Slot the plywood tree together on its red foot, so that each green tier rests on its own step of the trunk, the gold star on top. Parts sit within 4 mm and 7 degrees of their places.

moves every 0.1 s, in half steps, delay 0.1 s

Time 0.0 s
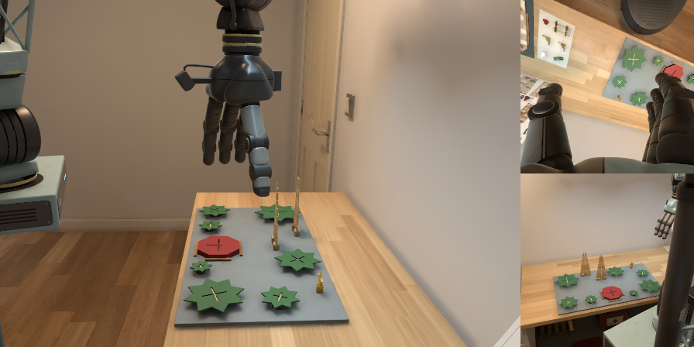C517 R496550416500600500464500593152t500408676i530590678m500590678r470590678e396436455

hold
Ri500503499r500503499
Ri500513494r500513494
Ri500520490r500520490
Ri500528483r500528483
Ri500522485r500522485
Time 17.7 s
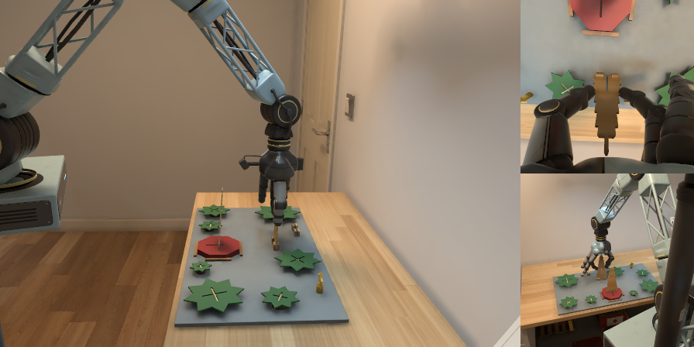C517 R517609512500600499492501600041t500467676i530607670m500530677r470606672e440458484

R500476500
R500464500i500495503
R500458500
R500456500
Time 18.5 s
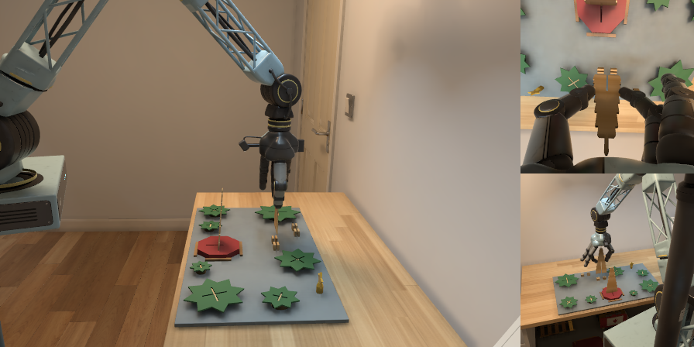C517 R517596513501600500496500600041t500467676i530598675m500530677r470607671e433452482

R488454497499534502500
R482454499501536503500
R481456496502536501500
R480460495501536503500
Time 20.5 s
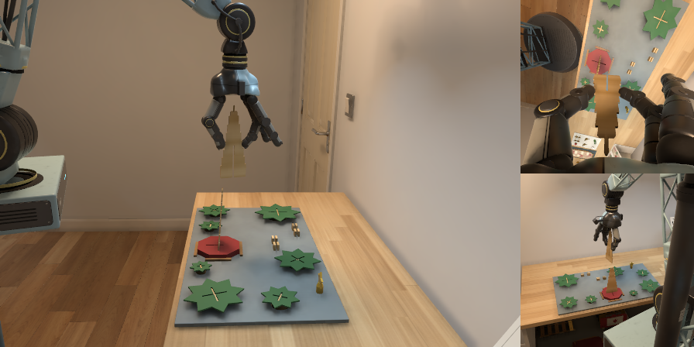C517 R487558506499600504596500529041t500467676i530598675m500530677r470607671e389432483

R463500492500528500500
R475510495500520500500
R488516497501510503500
R496512500
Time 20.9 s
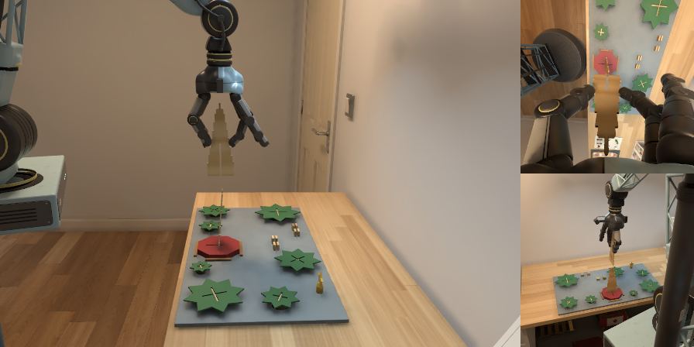C517 R479558505501600505600499508041t500467676i530598675m500530677r470607671e381430481

hold
hold
hold
hold
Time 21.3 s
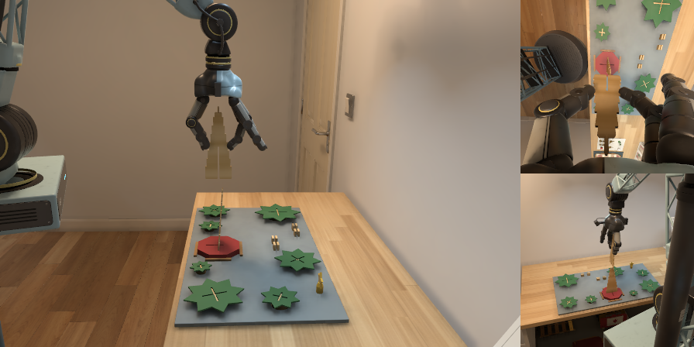C517 R479559505500600505600500507041t500467676i530598675m500530677r470607671e382430481

hold
hold
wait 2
R504508500
R509516501
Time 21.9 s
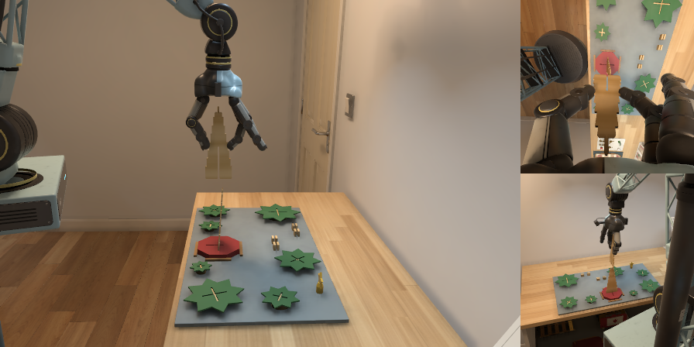C517 R479560505500600505600500507041t500467676i530598675m500530677r470607671e383430482

R513524501
R512526500
R507524500
R503520499
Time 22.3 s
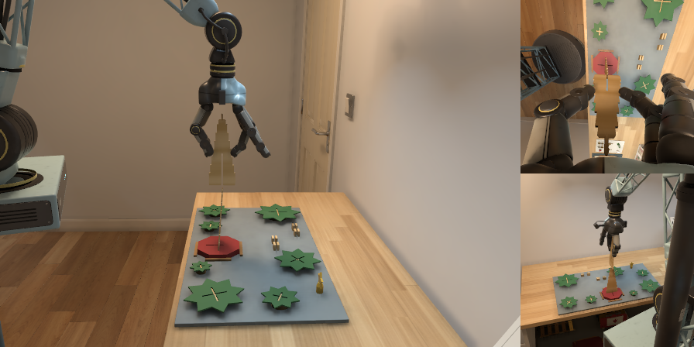C517 R481565505499600505600500507041t500467676i530598675m500530677r470607671e388431482

R500514500
R500508500
hold
R500500500
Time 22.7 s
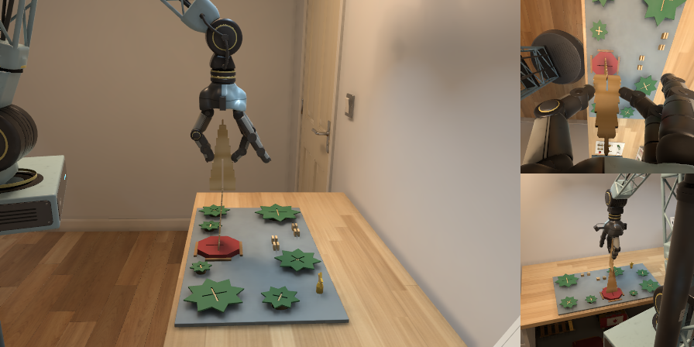C517 R481567505499600505600500507041t500467676i530598675m500530677r470607671e389432483

hold
hold
R494506499
R488516500
R487528499
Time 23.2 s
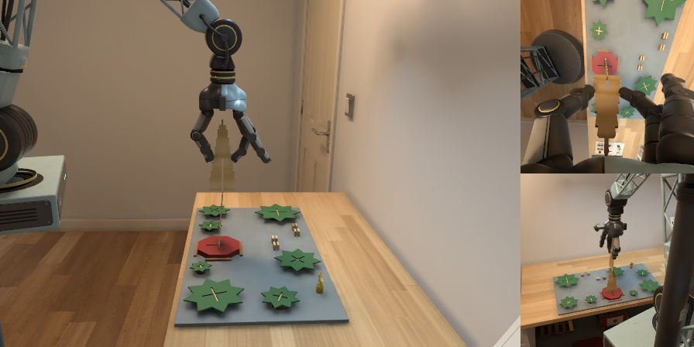C517 R481567505500600505600500507041t500467676i530598675m500530677r470607671e389432483

R488538500
R494546499
R498552499
R500556500
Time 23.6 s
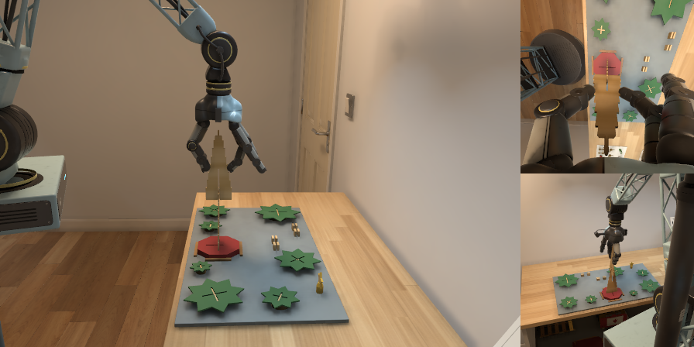C517 R479575505500600505600500507041t500467676i530598675m500530677r470607671e392432483

R500554500
R500544500
R498532499498500499500
R500528500496500500500
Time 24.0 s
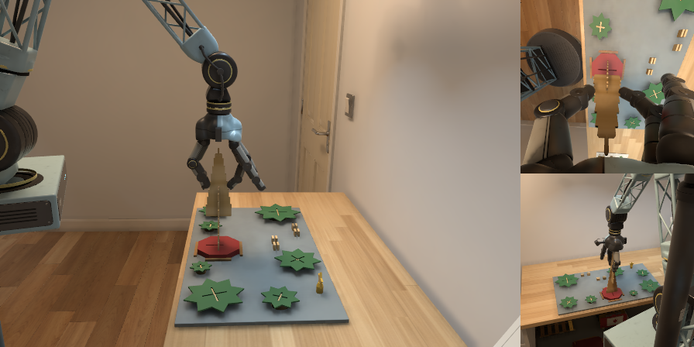C517 R479587505499600505600500507041t500467676i530598675m500530677r470607671e401435485

R499528502494500499500
R499532502494500499500
R497536501495500497500
R497534501498500496500
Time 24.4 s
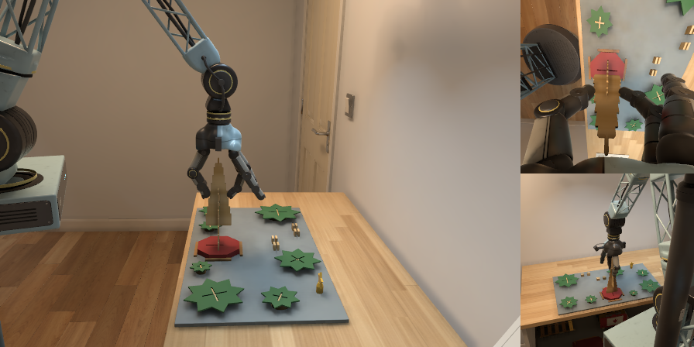C517 R479592505500600501600500507041t500467676i530598675m500530677r470607671e404437487

R496528500
R496514500499500497500
R498504499
hold
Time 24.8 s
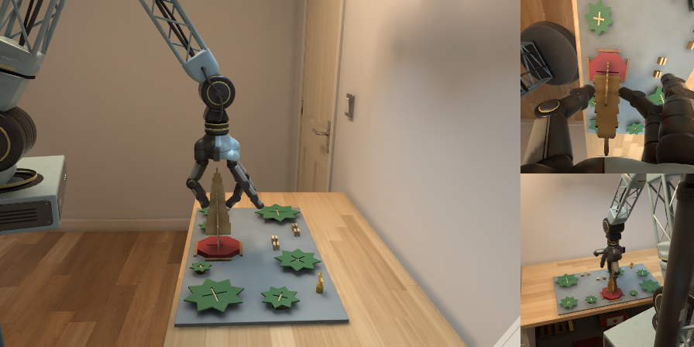C517 R478598505501600500600499507041t500467676i530598675m500530677r470607671e407438489

hold
hold
hold
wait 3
R500512500
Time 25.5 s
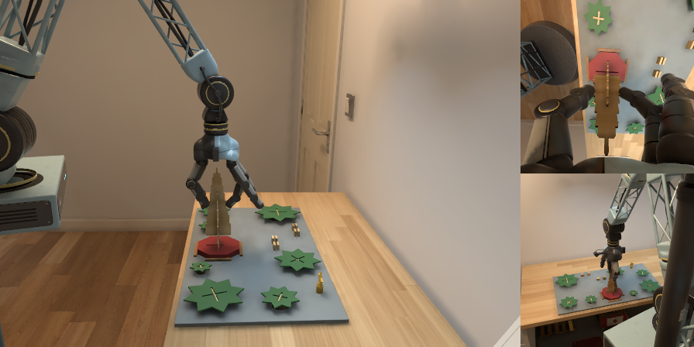C517 R478598505502600500600498507041t500467676i530598675m500530677r470607671e407438489

R500524500
R503532499
R503530499
R500522500
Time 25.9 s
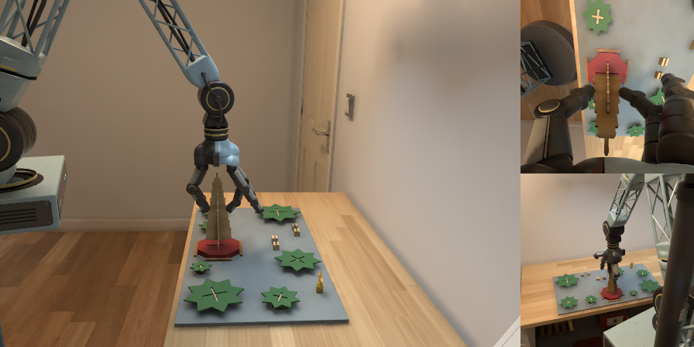C517 R478602505502600500600498507041t500467676i530598675m500530677r470607671e411440490

R500514500
R498508499
R498506499
hold
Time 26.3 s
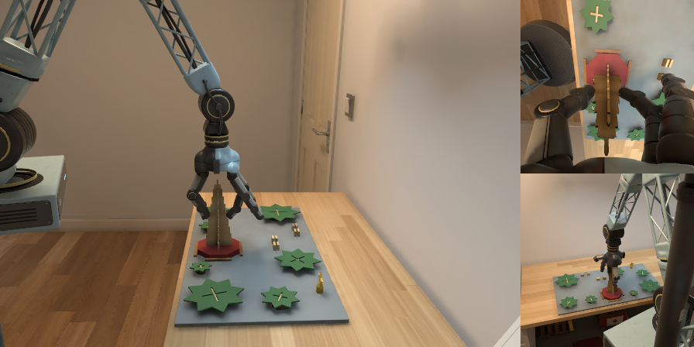C517 R478606505502600500600498507041t500467676i530598675m500530677r470607671e414441491

hold
hold
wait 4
R502504501499500502500
R503508502
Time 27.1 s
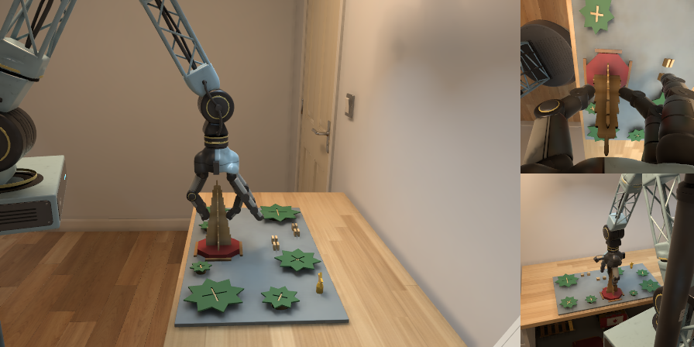C517 R478606505502600500600498507041t500467676i530598675m500530677r470607671e414441491

R504510500501500503500
R503510499501500503500
hold
hold
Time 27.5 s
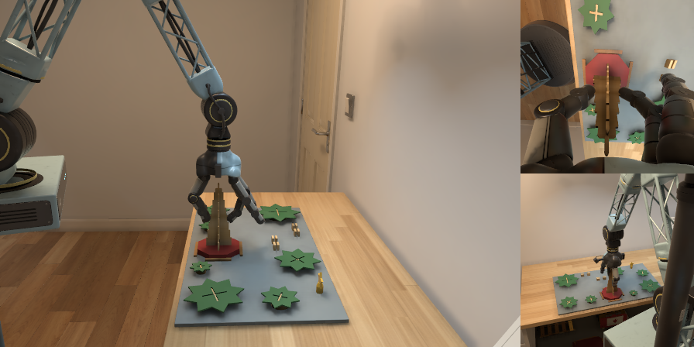C517 R479608505500600500600500507041t500467675i530598675m500530677r470607671e416443491

hold
hold
Rt500506498m500492498r500501500
Rt500500501m500499500
Rt500499500m500501500
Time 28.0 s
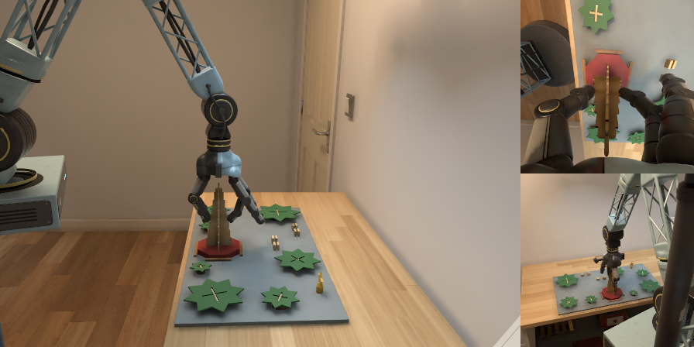C517 R479608505500600500600500507041t500467675i530598675m500531677r470607671e417443491

Rt500499500r500500501
Rt500499500m500501500r500500501
Rr500499501
Rt500495500i500502499m500505500r500502499
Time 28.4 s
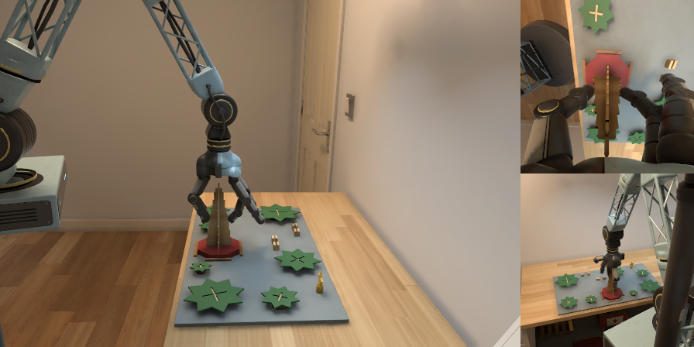C517 R479608505500600500600500507045t500465676i530598675m500533678r470606672e417443491

Rt500493500i500514492m500507500r500511493
Rt500495500i500515491m500505500r500509494
Ri500513491r500514489
Ri500507495
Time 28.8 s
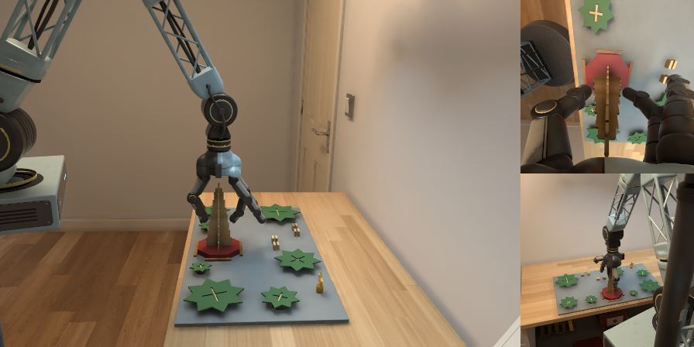C517 R479608505500600500600500507056t500460676i530611668m500538678r470614666e417443491

Ri500513489r500508493
Rr500504496
Ri500509492
Ri500505496r500502498
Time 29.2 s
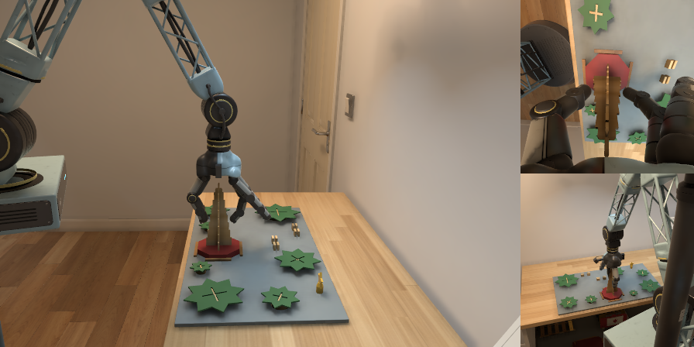C517 R479608505500600500600500507056t500459676i530619662m500538678r470623659e417443491

Ri500505496
hold
hold
R500488500t500496500m500504500
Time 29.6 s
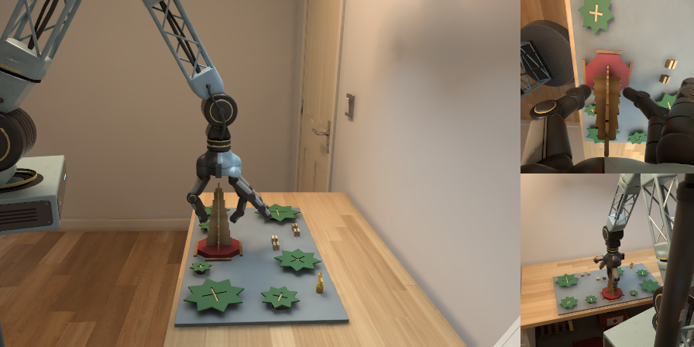C517 R479608505500600500600500507056t500459676i530623658m500538678r470624657e417443491

R502476501t500493500i500501499m500507500
R507458511503498499500t500490500m500510500
R518452524507494500500t500488500m500511500
R536456546512490503500t500488500m500512500
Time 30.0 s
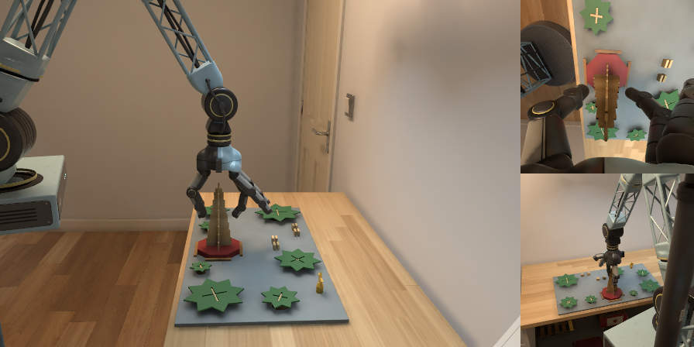C517 R479604506500600500600500508067t500454676i530625657m500544678r470624657e413441490

R551470567519488504500t500487500m500512500
R560484579521486503500t500487500m500512500
R561492582523486504500t500487500m500512500
R561500582523484504500t500488500m500511500
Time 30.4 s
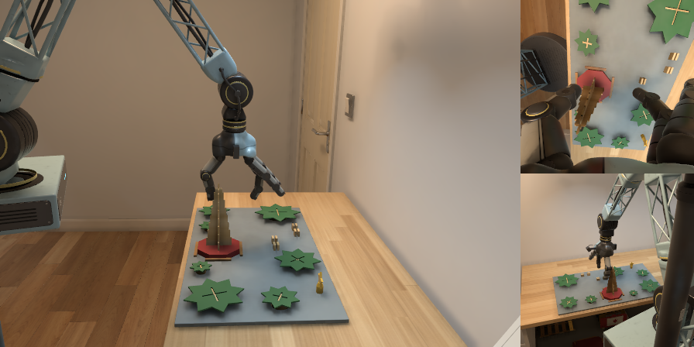C517 R489597519498599511599500516095t500440676i530625657m500558678r470624657e416442488

R564506581523486504500
R564510581523486504500
R561514582523486504500
R561520582522486506500
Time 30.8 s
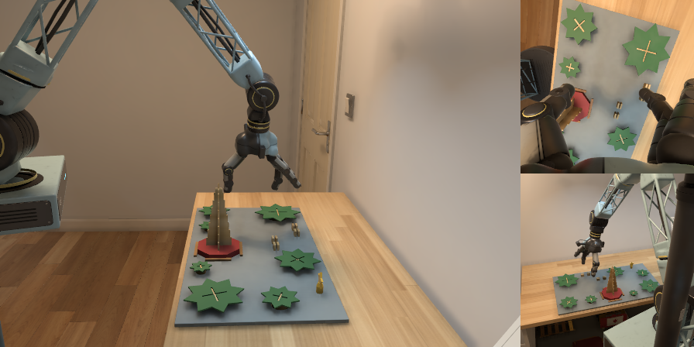C517 R503597538492596527596500529117t500429676i530625657m500569678r470624657e434453487

R562528580524486507500
R560536579524486507500
R557544573522486506500
R546554559519488507500
